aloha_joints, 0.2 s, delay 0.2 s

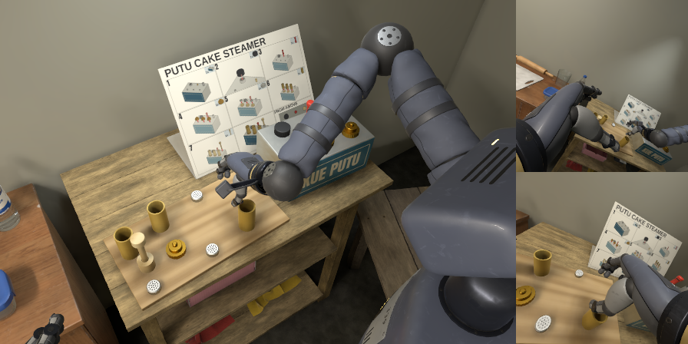R joints 115 30 -123 126 49 -85 136, 526 -131 138, 30 6 -95, 83 -51 23, 57, tips 15 11 124, 24 83 125, 6 83 125, -10 40 66, -21 39 59. L joints 28 42 49 133 100 -97 73, 350 292 401, 22 -92 -32, -97 -18 -15, 96, tips 15 12 123, 21 -106 124, 4 -106 125, -13 -107 122, -28 -104 102. Torso joints 624. Camera 133 315 859, 38 -54 -75, -80 -59 2
[0.487, 0.738, 0.848, 2.329, 1.750, -1.685, 1.281, 1.00, 0.015, 0.012, 0.123, 0.021, -0.106, 0.124, 0.004, -0.106, 0.125, -0.013, -0.107, 0.122, -0.028, -0.104, 0.102, 2.008, 0.530, -2.139, 2.190, 0.853, -1.479, 2.380, 0.60, 0.015, 0.011, 0.124, 0.024, 0.083, 0.125, 0.006, 0.083, 0.125, -0.010, 0.040, 0.066, -0.021, 0.039, 0.059, 0.624]

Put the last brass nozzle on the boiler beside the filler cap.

[0.488, 0.739, 0.848, 2.328, 1.750, -1.685, 1.281, 1.00, 0.015, 0.012, 0.123, 0.021, -0.106, 0.124, 0.004, -0.106, 0.125, -0.013, -0.107, 0.122, -0.028, -0.104, 0.102, 1.984, 0.457, -2.149, 2.111, 0.774, -1.304, 2.199, 0.60, 0.015, 0.010, 0.124, 0.024, 0.082, 0.125, 0.006, 0.083, 0.125, -0.010, 0.040, 0.066, -0.021, 0.039, 0.059, 0.623]
